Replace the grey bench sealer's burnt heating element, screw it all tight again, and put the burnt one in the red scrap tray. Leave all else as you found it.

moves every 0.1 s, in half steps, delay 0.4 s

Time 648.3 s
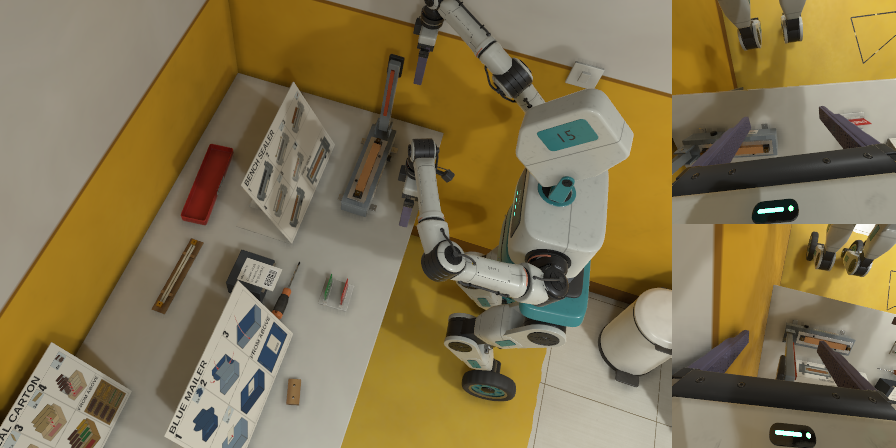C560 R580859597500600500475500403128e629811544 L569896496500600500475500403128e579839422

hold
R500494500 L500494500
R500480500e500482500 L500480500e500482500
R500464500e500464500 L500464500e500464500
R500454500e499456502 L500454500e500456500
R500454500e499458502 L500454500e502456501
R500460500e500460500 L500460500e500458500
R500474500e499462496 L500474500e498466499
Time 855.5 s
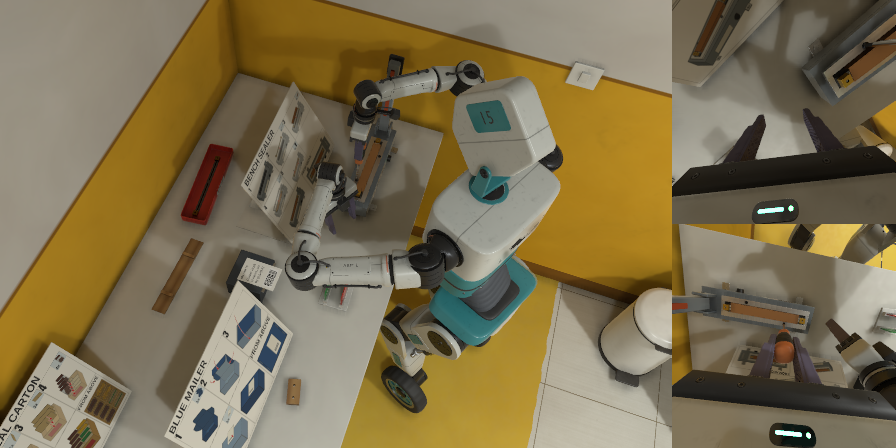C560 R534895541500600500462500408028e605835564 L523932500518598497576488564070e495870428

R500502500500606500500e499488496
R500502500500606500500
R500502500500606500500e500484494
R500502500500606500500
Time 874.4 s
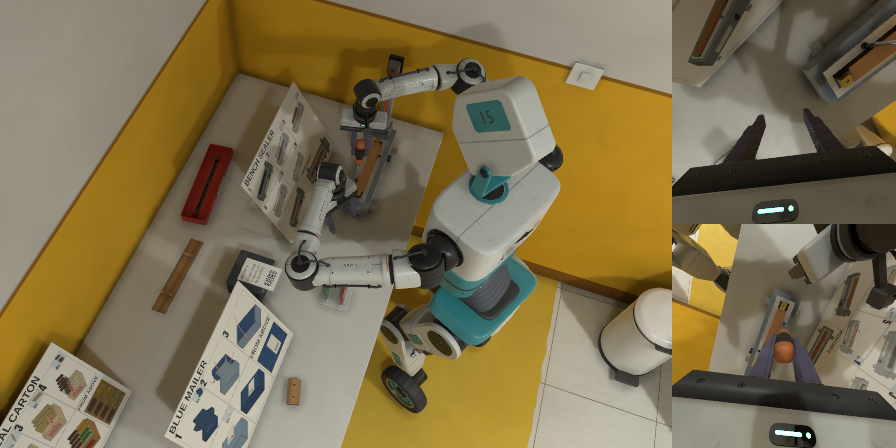C560 R534894540500600500400500498028e606832564 L523932500518598497576488564070e495870428

R502500501500394500500
R502500501500394500500
R500500500500394500500
R500500500500394500500e497508501
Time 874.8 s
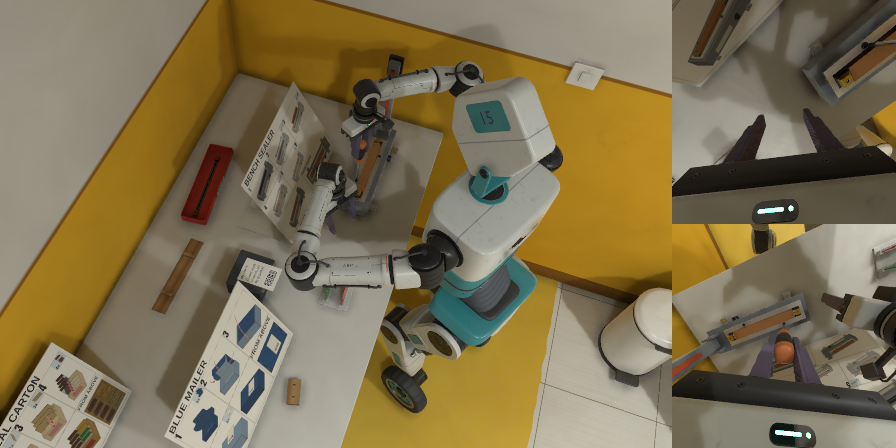C560 R534894540500600500432500426028e605835564 L523932500518598497576488564070e495870428

R500500500500394500500
R500500500500392500500e498504499
R500500500500392500500
R500498500500394500500
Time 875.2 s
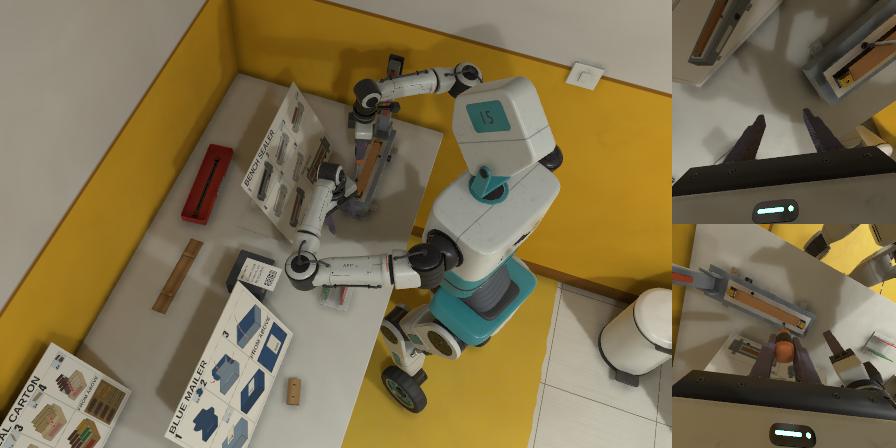C560 R534894541500600500506500400028e605838565 L523932500518598497576488564070e495870428

R500500500500394500500e496502499
R500500500500394500500
R500498500500394500500
R500500500500394500500
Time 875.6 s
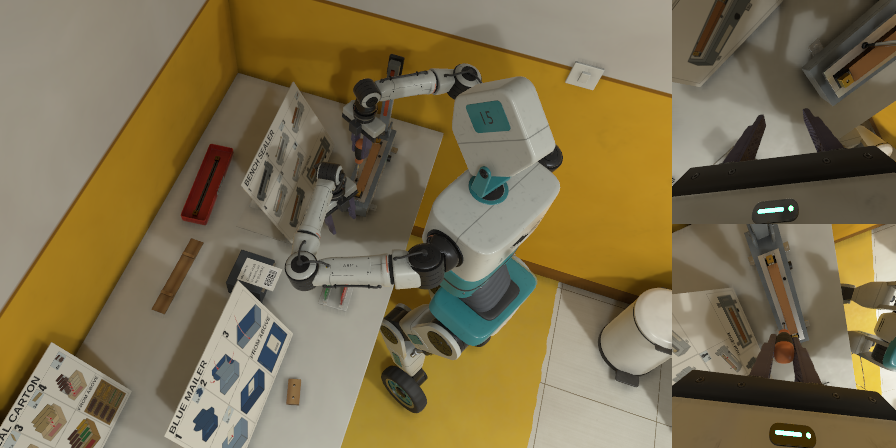C560 R535894541500600500577500436028e605839565 L523932500518598497576488564070e495870428

R499500502500394500500e500502500
R498500499499394502500
R498500499499402502500
R500506500500438500500
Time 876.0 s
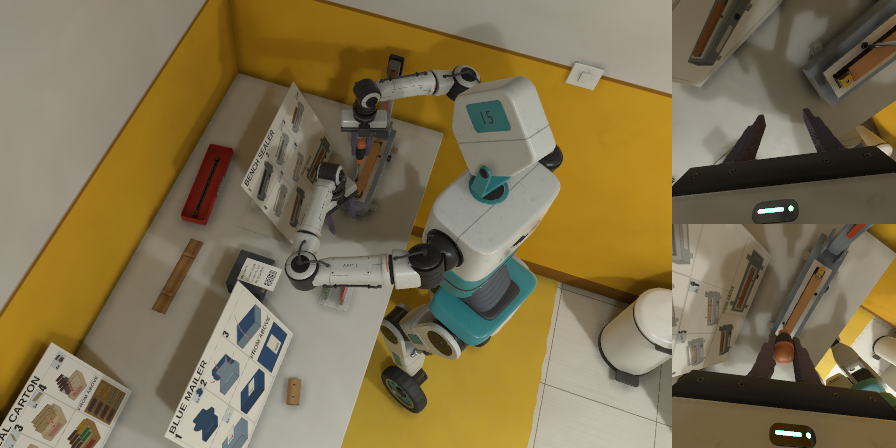C560 R535894541501600500599499511028e604840565 L523932500518598497576488564070e495870428

R500512500500484500500
R500510500500538500500
R500504500500578500500e502494501
R500502500500594500500
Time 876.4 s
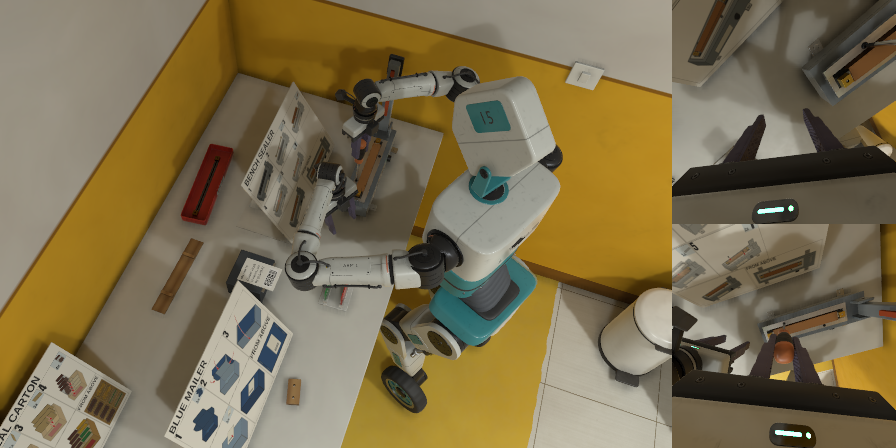C560 R534894541500600500566500575028e604842565 L523932500518598497576488564070e495870428

R502502501500598500500
R502502501500598500500e502494501
R500502500498596499500
R500502500498596499500
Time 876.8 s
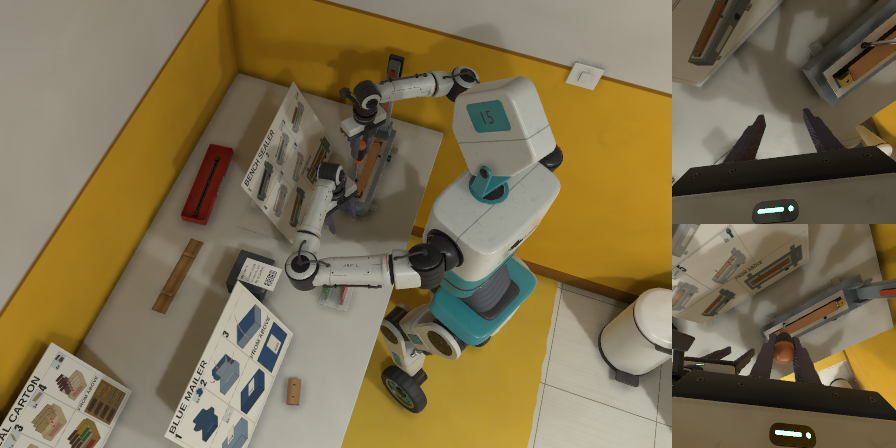C560 R534895541500600500587500548028e604842565 L523932500518598497576488564070e495870428

R500502500500592500500e499492497
R501502498500558500500
R500502500500522500500
hold
